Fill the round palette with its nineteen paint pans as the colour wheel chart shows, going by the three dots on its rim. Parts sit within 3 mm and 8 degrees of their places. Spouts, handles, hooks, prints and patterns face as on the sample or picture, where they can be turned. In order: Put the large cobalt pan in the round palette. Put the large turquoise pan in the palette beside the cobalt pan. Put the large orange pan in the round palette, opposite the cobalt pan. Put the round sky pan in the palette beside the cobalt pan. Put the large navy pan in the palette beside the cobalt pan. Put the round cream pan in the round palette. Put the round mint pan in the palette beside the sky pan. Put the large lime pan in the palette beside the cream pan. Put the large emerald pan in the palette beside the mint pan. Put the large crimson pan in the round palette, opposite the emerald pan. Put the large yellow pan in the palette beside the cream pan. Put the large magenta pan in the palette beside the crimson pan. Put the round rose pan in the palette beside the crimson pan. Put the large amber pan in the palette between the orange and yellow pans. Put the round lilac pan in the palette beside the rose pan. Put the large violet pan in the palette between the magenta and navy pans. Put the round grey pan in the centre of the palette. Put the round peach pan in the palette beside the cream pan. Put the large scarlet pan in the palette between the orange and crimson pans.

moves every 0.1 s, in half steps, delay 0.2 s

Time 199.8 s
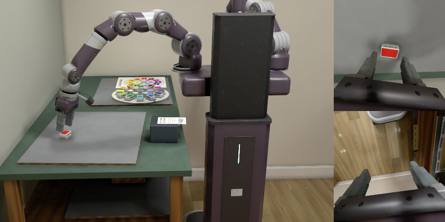C519 R577646761501600499400501496094e590527732 L398651625478597507471500404056e458547643

L502498499
hold
L502504499500498500500
L503514501500492500500
L503522501500492500500
L504524500
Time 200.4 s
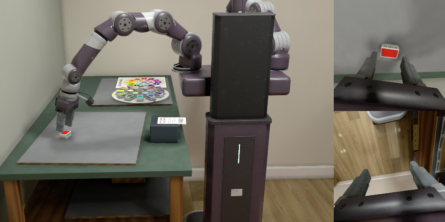C519 R577646761501600499400501496094e590527732 L398651625478597506471500404056e458548643

L503518501
L502510499
L502504499
hold
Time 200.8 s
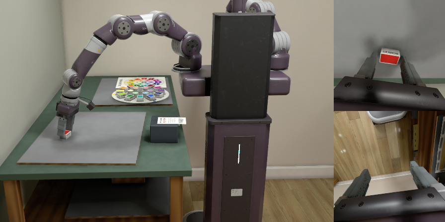C519 R577646761501600499400501496094e590527732 L399656625478597506475500403056e457551642

hold
L503498501500500500482
hold
hold
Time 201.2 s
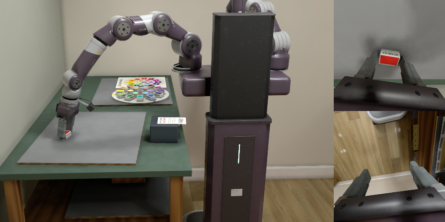C519 R577646761501600499400501496094e590527732 L399657625478597506475500403056e457552642

hold
L502490499
L503478501500500500495
L505462513
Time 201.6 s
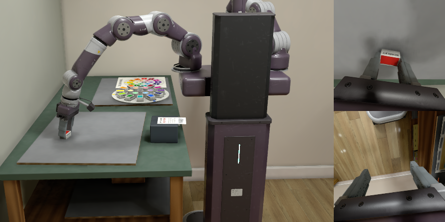C519 R577646761501600499400501496094e590527732 L399657625478597506474500403042e457552642

L513444534500498500500
L526448559500496500500
L536468583
L539486596502496499500
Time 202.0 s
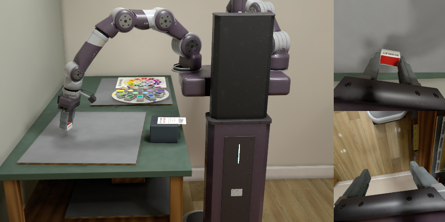C519 R577646761501600500400501496094e590527732 L400648630478597505476499403042e459544645

L539496600502494499500
L540500602502496499500
L542500601501496497500
L542498601501496495500
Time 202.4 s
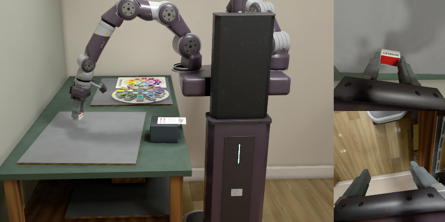C519 R577646762501600499400501496094e590527732 L408646651478597504479499402042e462534657

L541498599502496492500
L542500601501496490500
L542500601499496491500
L542498601500496493500
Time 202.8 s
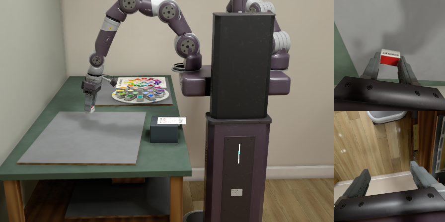C519 R577646762501600499400501496094e590527732 L417646673482598503483500402042e464529670

L542498601501494495500
L542500601
L542500601502496499500
L541498599503494501500
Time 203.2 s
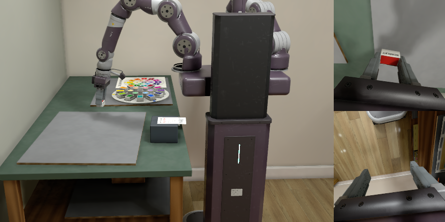C519 R577646762501600499400501496094e590527732 L426646696486599501487499401042e467528685

L542498601
L542498601502496503500
L538498603502494508500
L538498599502496508500
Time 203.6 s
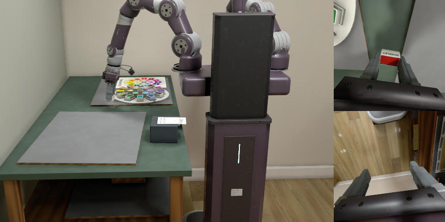C519 R577646762501600499400501496094e590527732 L434646718485599501490499401042e473528698

L539496600503496510500
L538498599504496507500
L539498600502496503500
L541498599503496501500
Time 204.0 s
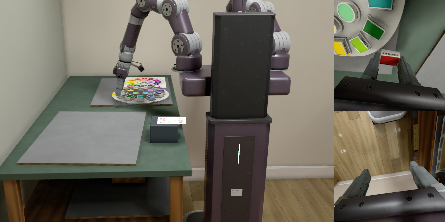C519 R577646762501600499400501496094e590527732 L442646740478598501494499400042e482531711

L541498599502496499500
L541498599502494499500
L541496599
L540496597503496501500
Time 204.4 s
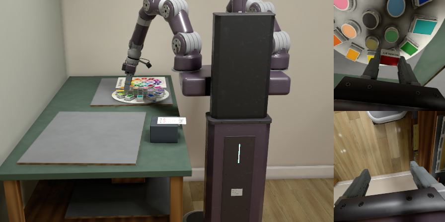C519 R577646762501600499400501496094e590527732 L451646762478597500498499400042e488536723

L540498597502496499500
L538498594502496499500
L533498587503496501500
L529506571501496502500
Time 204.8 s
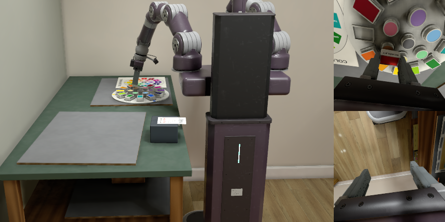C519 R577646762501600499400501496094e590527732 L459646784478598499501499400042e494544734

L523518549
L512524528
L503520510
L503512501502500499500
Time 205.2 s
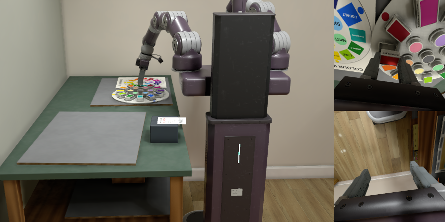C519 R577646762501600499400501496094e590527732 L464649798477597498504499400042e498556742

hold
hold
hold
L502500499
L502502499
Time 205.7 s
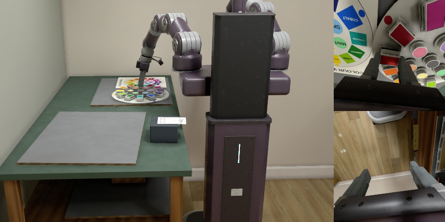C519 R577646762501600499400501496094e590527732 L465651799478597499504500400042e498559743

L500504500
L499506498
L501510497
L502510496
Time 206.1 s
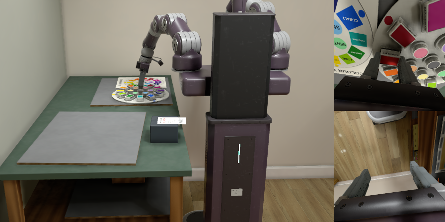C519 R577646762501600499400501496094e590527732 L465652800478597499504500400042e498560744

L502506499
L502500499
hold
hold
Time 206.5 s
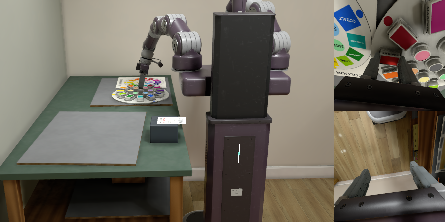C519 R577646762501600499400500496094e590527732 L464655799478597499504500400042e498562744

L502500499500500500510
L502500499500500500508
hold
L502496496
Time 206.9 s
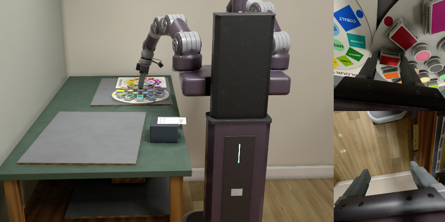C519 R577646762501600499400501496094e590527732 L464655800478597499504500400051e498563744

L502490496
L502478496
L502460496
L504436495
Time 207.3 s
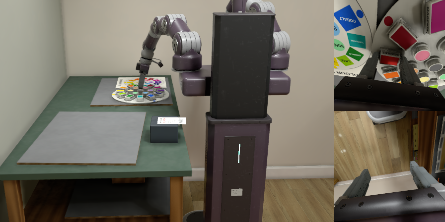C519 R577646762501600499400501496094e590527732 L464654799478597499504500400050e498562744

L509426483
L516424465
L522430452500500500540
L527440447500500500540
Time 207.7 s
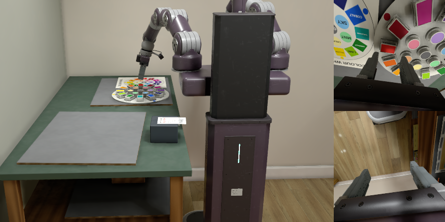C519 R577646762501600499400501496094e590527732 L465641797477597500504500400050e499551741

L522452452498498501526
L515468467497498499500
L510482482
hold
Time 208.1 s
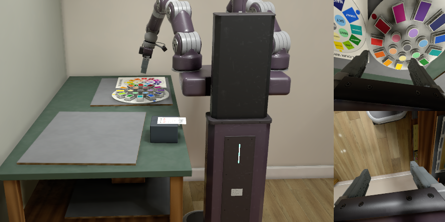C519 R577646761501600499400501496094e590527732 L470629787477597500504501400094e502535733

hold
hold
hold
hold
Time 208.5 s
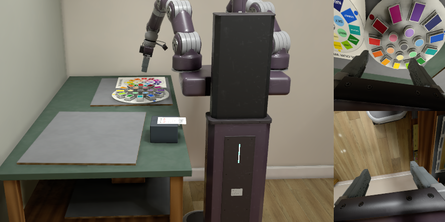C519 R577646762501600499400501496094e590527732 L471628786478597499504500400094e503532731

hold
hold
hold
hold
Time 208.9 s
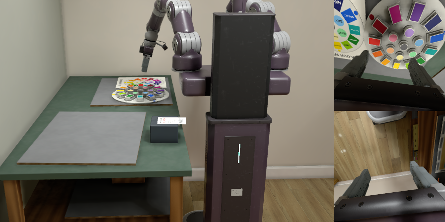C519 R577646762501600499400501496094e590527732 L471628786478597499505500400094e503532732

hold
hold
hold
hold
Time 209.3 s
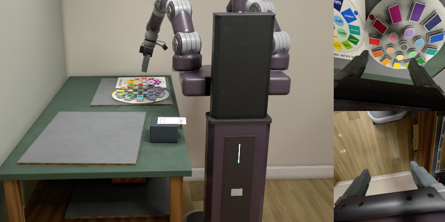C519 R577646762501600499400501496094e590527732 L471628786478597499505500400094e503532732

done
